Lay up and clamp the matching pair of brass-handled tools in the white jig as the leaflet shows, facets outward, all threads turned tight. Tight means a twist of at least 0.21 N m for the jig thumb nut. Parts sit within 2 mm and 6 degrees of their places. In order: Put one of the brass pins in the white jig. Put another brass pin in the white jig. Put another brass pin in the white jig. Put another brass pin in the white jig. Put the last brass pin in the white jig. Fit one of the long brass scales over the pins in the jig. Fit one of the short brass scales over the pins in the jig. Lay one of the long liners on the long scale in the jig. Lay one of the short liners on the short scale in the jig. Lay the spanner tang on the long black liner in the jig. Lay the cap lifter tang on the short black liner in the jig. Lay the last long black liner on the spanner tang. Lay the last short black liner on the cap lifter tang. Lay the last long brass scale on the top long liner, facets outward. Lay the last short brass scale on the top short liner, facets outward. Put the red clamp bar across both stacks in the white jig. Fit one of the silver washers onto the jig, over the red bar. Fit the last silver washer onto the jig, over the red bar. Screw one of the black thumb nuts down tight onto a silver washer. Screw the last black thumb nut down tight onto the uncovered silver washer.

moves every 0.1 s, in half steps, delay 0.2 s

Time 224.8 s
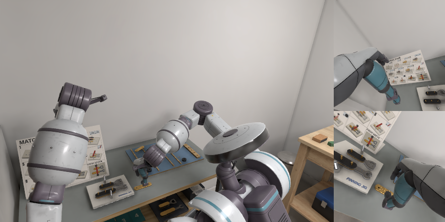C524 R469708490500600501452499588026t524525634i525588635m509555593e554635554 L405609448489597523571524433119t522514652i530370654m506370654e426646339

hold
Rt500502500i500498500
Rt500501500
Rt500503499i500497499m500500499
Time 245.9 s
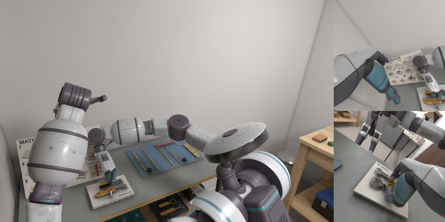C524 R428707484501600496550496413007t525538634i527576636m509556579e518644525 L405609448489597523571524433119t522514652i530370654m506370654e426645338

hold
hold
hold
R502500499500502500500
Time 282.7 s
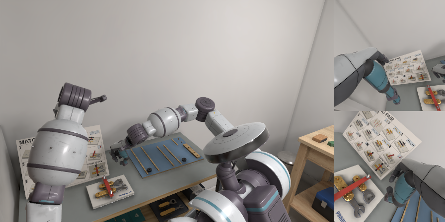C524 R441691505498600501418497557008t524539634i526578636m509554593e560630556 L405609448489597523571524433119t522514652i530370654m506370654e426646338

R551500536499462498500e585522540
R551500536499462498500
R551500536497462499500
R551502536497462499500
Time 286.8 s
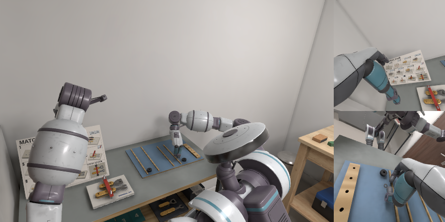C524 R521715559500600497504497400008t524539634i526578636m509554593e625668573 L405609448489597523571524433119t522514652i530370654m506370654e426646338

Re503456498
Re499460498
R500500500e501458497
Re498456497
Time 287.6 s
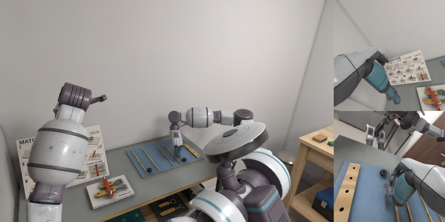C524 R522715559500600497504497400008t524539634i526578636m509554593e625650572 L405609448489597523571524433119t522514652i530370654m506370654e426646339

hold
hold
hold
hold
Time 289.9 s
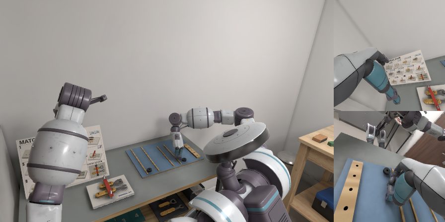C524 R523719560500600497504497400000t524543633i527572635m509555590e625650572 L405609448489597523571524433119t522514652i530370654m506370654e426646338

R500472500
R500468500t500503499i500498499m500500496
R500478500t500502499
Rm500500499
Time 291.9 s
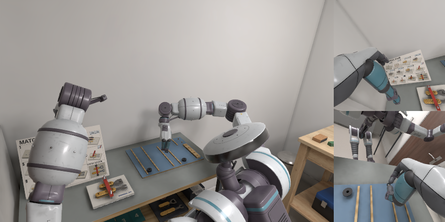C524 R499692533501600498493498400000t524543634i527571636m509555584e604638570 L405609448489597523571524433119t522514652i530370654m506370654e426646338

R425500420499508503500e429484486
R425500420499508503500m500501499e428488484
R426502421499508503500e424492482
R426502421498508501500e424488477
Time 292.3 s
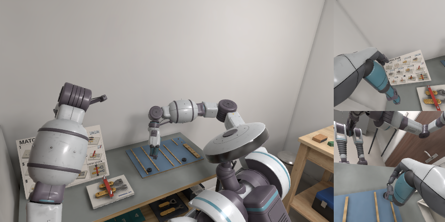C524 R483692516501600498488498401000t524543633i527571636m509555582e588636567 L405609448489597523571524433119t522514652i530370654m506370654e426646338

R423500421498508501500e421486472
R425502420499508503500e421488470
R425502420499508503500e422490467
R426500421499508503500e422492464
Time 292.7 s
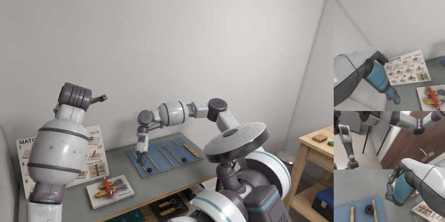C524 R467692500501600497482497402000t524543633i527571636m509556581e571633562 L405609448489597523571524433119t522514652i530370654m506370654e426646338

R426500421499508503500e420496461
R424502423499508503500e422516464
R423502421499508503500
R424508423499508503500
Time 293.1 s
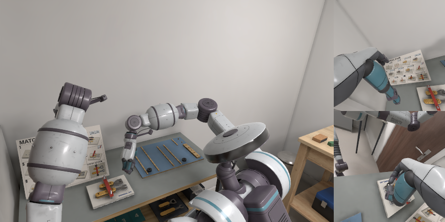C524 R452692483501600497477498403000t524543633i527571636m509556581e554632553 L405609448489597523571524433119t522514652i530370654m506370654e426646338

R428514425499506503500e428504451
R444532438
R461544458501502502500
R481542481
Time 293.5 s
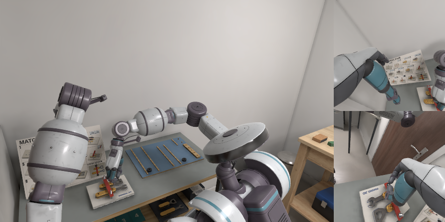C524 R436695465500600497472497404000t524543633i527571636m509556581e539635544 L405609448489597523571524433119t522514652i530370654m506370654e426646338

R493528497
R499514503t500503499
R501504502t500502499i500497498m500499501
Rm500499503
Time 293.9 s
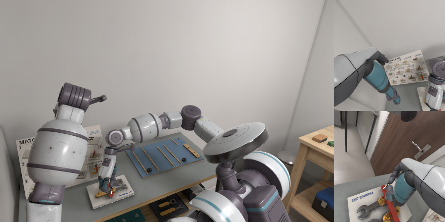C524 R433701463500600498472498404000t524543633i527571636m509556581e536639542 L405609448489597523571524433119t522514652i530370654m506370654e426646338

hold
R500502500m500500502
R500506500e502494499
R502510499
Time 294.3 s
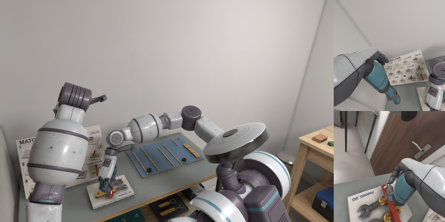C524 R433702463500600497472497404000t524542634i527571635m509555584e536639542 L405609448489597523571524433119t522514652i530370654m506370654e426646338

hold
R500502500
hold
hold
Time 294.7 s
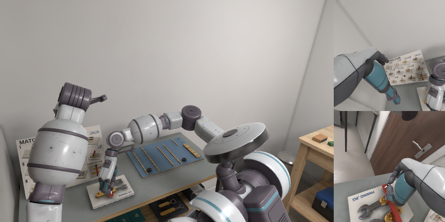C524 R433703463499600497472497404000t524542634i527571635m509555584e536638542 L405609448489597523571524433119t522514652i530370654m506370654e426646338

R500502500
R500504500
R500504500
R500504500
hold
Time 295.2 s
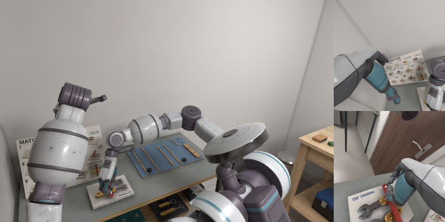C524 R433704463499600497472497404000t524542634i527571635m509555584e536639542 L405609448489597523571524433119t522514652i530370654m506370654e426646338

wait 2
Rt500502500i500499500
Rt500500501i500499500
Rt500499500i500501500
hold
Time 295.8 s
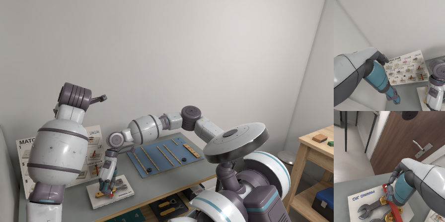C524 R433704463499600497472497404000t524543634i527571635m509555584e536639542 L405609448489597523571524433119t522514652i530370654m506370654e426646338

Rt500498499i500503500m500500501
Rt500496499i499506500m500500505
Rt500497500m500500506
Rm500500506
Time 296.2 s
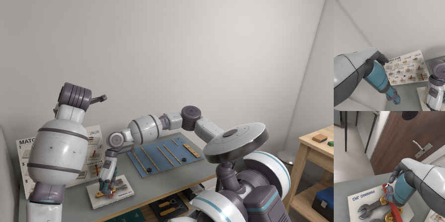C524 R433704463499600497472497404004t524540633i527574635m509554586e536639542 L405609448489597523571524433119t522514652i530370654m506370654e426646338

hold
Rm500500502
R500492500
R500476500m500500501
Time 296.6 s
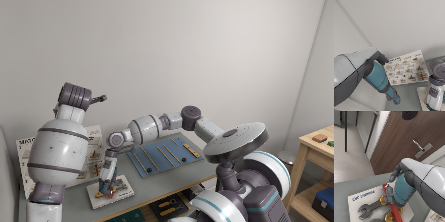C524 R433704463499600497472497404008t524538634i526577635m509554592e536639542 L405609448489597523571524433119t522514652i530370654m506370654e426646338

R500464500
R500460500e504476495
R500468500
R500482500
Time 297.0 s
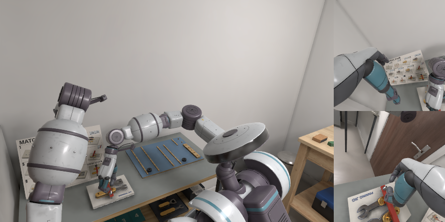C524 R433698463499600497472497404007t524538634i526578635m509554593e537636542 L405609448489597523571524433119t522514652i530370654m506370654e426646338

hold
hold
hold
Rt500499501i500502503m500500501
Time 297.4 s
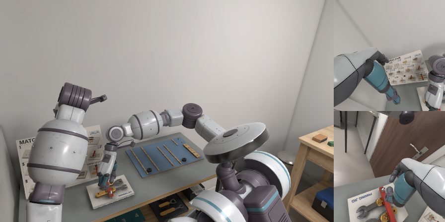C524 R433695463499600497472497404007t524538634i526578635m509554593e537635542 L405609448489597523571524433119t522514652i530370654m506370654e426646338

Rt501491510i498512512m499501514
Rt501473519i502531519m498515539
Rt498458517i503543514m499551556
Rt498463508i507535505m501565544
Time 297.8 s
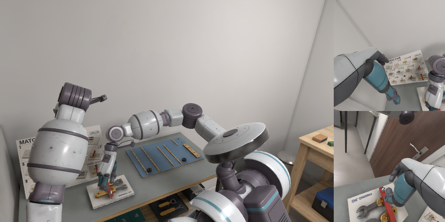C524 R433695463499600497472497404028t525527645i525594650m508556612e537635542 L405609448489597523571524433119t522514652i530370654m506370654e426646338

Rt498477499i507515499m502551518
Rt499489498i505506499m502530502
Rm501514499
hold
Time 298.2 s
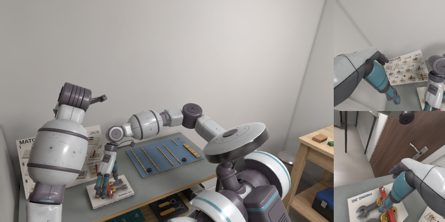C524 R433695463500600497472497404115t522489653i533624655m509623655e537635542 L405609448489597523571524433119t522514652i530370654m506370654e426646338

hold
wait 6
R502480503t500508501i500498500m500498500
R511458510t500511501i500495500m500494500
R535452530500494500500t500513501i500493500m500491500e535480521
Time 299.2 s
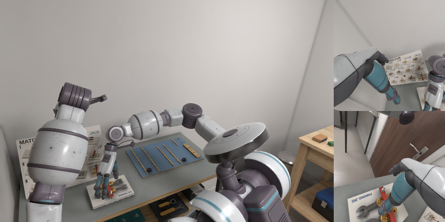C524 R433695463500600497472497404119t522487652i534628654m509630654e537634542 L405609448489597523571524433119t522514652i530370654m506370654e426646338

R561462551500488500500t499511500i500494498m500490500e555488538
R576478568500482500500t499511500i500495498m500490500e566500548
R582494573500480500500t500511500i500495499m500489500e568514551
R583500575499478498500t500511500i500493500m500489500e569516548
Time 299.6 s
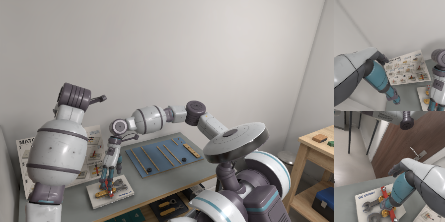C524 R442686470499600498477497403095t521503653i533616655m509619654e547632549 L405609448489597523571524433119t522514652i530370654m506370654e426646338

R582502573501478497500t500511500i500491500m500489500e569518544
R584502572501478497500t500511500i500490500m500490500e569520541
R584502572502478499500t500510500i500489500m500490500e569516537
R584500572502478499500t500508500i500489500m500489500e568512532
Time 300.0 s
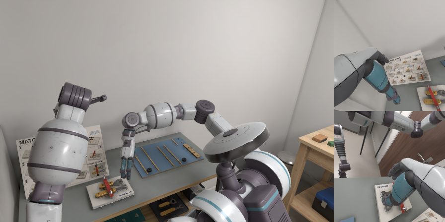C524 R460686486499600497493497400070t521516653i533607655m509605654e563636559 L405609448489597523571524433119t522514652i530370654m506370654e426646338

R584502572501478497500t500507500i500489500m500489500e566514529
R584502572501478497500t500501500i500489500m500494500e564514526
R583502575501478497500t500501500i500495500m500496500e567512523
R585502574502478496500t500501500i500496500m500497500e568512521
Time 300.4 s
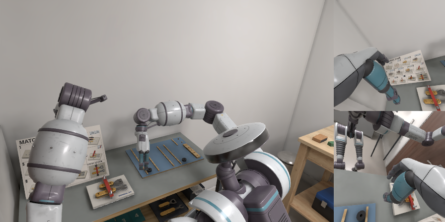C524 R477686501498600498508498400046t521526653i533593655m509591654e578638565 L405609448489597523571524433119t522514652i530370654m506370654e426646338

R584502572503478498500t500503500m500497500e568510518
R584502572502476499500t500501500m500499500e567514516
R582500573501476497500m500499500e568512514
R584502572501478497500e566510510
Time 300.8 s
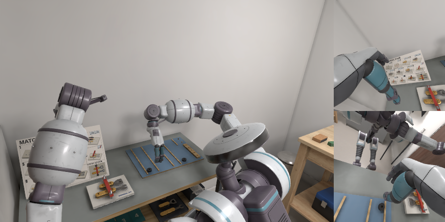C524 R495686516498600499524499403040t521528653i533588655m509588654e593641570 L405609448489597523571524433119t522514652i530370654m506370654e426646338

R584502572502478496500t500504500i500498500m500498500e565510508
R584500572503478498500t500499500i501500500m500501500e564514507
R584502572502478499500t500503500i500498500m500498500e564510504
R581514571501478497500t500499500i500501500m500501500e562518503
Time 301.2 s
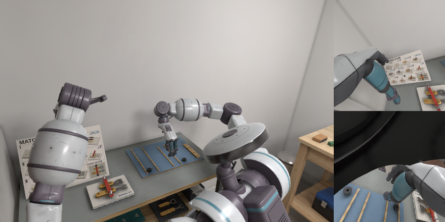C524 R512686532499600498540499408037t521529653i533586655m509587654e608644572 L405609448489597523571524433119t522514652i530370654m506370654e426646338

R576530567502478496500e559524503
R558562551503480498500t500499500m500501500e543532504
R537582531502484499500e525534503
R517586515501490497500e509532504
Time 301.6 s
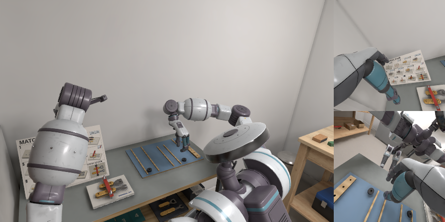C524 R529690546499600499553500415038t521529653i533587655m509587654e621649572 L405609448489597523571524433119t522514652i530370654m506370654e426646338

R504572507
R500548500
R502526499
R502508499
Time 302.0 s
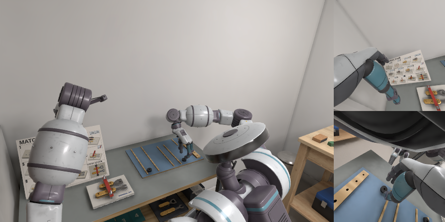C524 R532706549500600499558499419039t521529653i533587655m509587654e622655573 L405609448489597523571524433119t522514652i530370654m506370654e426646338

hold
hold
hold
R500512500
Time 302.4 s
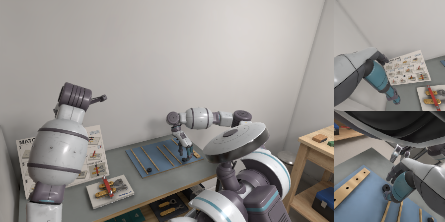C524 R532708549500600499558500419039t521529653i533587655m509587654e622656573 L405609448489597523571524433119t522514652i530370654m506370654e426646338

R500522500
R500526500
R500520500
R500512500
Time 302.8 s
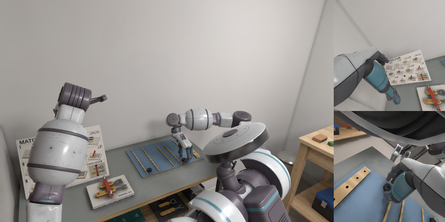C524 R532712549500600499558499419039t521529653i533587655m509587654e622657573 L405609448489597523571524433119t522514652i530370654m506370654e426646338

hold
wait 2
Rt500501500i500498500m500499500
Rt500504500i500495500m500495500
hold
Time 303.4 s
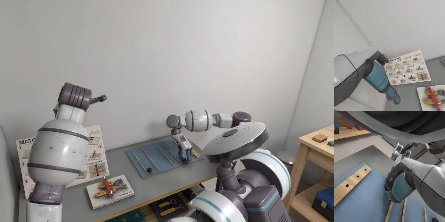C524 R532713549500600499558500419038t521529653i533587655m509587654e622658573 L405609448489597523571524433119t522514652i530370654m506370654e426646338

Rt500504500i500495500m500495500
Rt500504500i500495500m500495500
Ri500495500m500495500
Rt500504500i500495500m500495500
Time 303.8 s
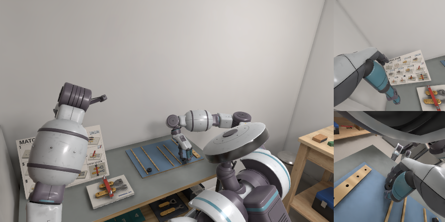C524 R532713549500600499558500419027t521533653i534581655m509581654e622658573 L405609448489597523571524433119t522514652i530370654m506370654e426646338

Rt500499500i500499500m500495500
Rt500501500i500499500m500499500
Rt500508499i499496499m500498499
Rt501515497i499493498m500496498
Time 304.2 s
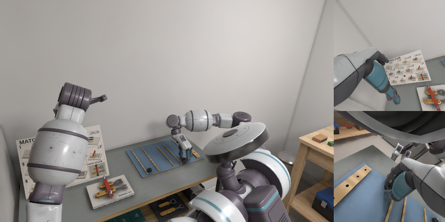C524 R532713549500600499558500419024t521533653i534578655m509576655e622658573 L405609448489597523571524433119t522514652i530370654m506370654e426646338

Rt501513497
Rt501513497m500495498
R502494499i499493498
R502484499t501513496e502488499
R500474500m499494497e499482498
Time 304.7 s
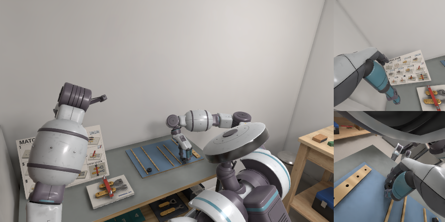C524 R532713549500600499558500419021t521536653i534577655m509577654e622658573 L405609448489597523571524433119t522514652i530370654m506370654e426646338

R498472501
R500482500t501514496
R500494500
Ri499492498
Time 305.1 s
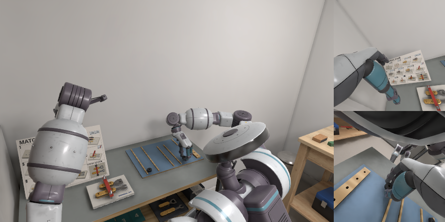C524 R532708549500600499558500419021t522536653i534577655m509576654e622655573 L405609448489597523571524433119t522514652i530370654m506370654e426646338

hold
R500496500
R500476500
R499452498502502499500
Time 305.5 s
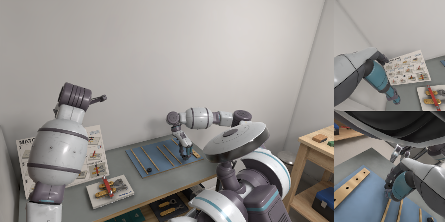C524 R532708549500600499558500419021t522536653i534577655m509576654e622655573 L405609448489597523571524433119t522514652i530370654m506370654e426646338

R490424495500510500500e493466497
R475412487500516500500e482456495
R447426472500522500500e460464497
R419454459499526498500t501515496i498491497e440474498
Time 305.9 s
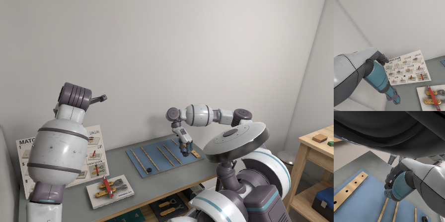C524 R531696548500600500554500416021t522536653i534577655m509576654e621649572 L405609448489597523571524433119t522514652i530370654m506370654e426646338

R402480451499528498500t501516496m500493498e422480497
R398494449499526498500e421486496
R398500449498526501500e425488494
R398502449498528501500e425490491
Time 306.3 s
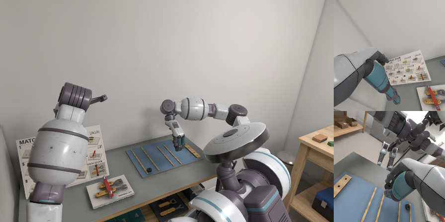C524 R514687539501600500538499408020t521536653i533577655m509576654e606644572 L405609448489597523571524433119t522514652i530370654m506370654e426646338

R400502448498528501500e426490488
R397504447499528503500e425494486
R396500448501528502500e425494484
R397502447501526502500e423494480
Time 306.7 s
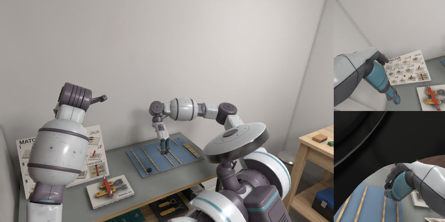C524 R493687528502600499519498402020t521536653i533577655m509576654e589642569 L405609448489597523571524433119t522514652i530370654m506370654e426646339

R400502448499526503500e427494478
R398504449499528503500e430494476
R398502449498528501500e427488471
R397500447498528501500e427490468
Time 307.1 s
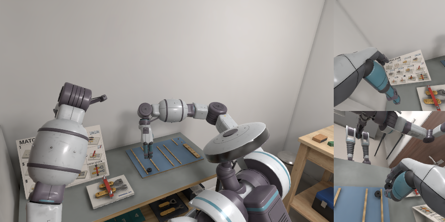C524 R472687517502600499500499400020t521536653i533577655m509576654e573640564 L405609448489597523571524433119t522514652i530370654m506370654e426646339

R399502446501528502500e431490466
R398504449501528502500e429492463
R398500449501526502500e430486457
R398504449501528502500e432492456
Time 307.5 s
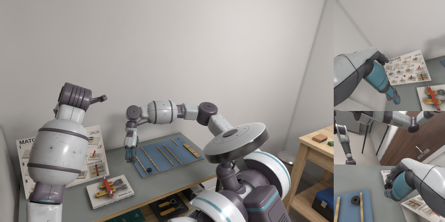C524 R451687506503600498480499402020t521536653i533577655m509576654e557637556 L405609448489597523571524433119t522514652i530370654m506370654e426645338

R397506447501528502500e426494450
R401514449501524502500e432498449
R421534458501516502500e443512458
R441546471e455524470
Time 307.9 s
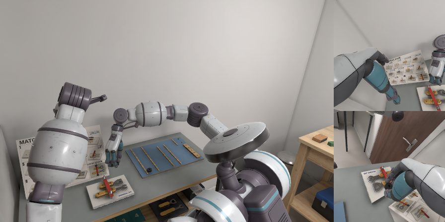C524 R430687495504600497461499408020t521536653i533577655m509576654e541636545 L405609448489597523571524433119t522514652i530370654m506370654e426646338

R470544486e477522486
R491532496
R500516500
hold
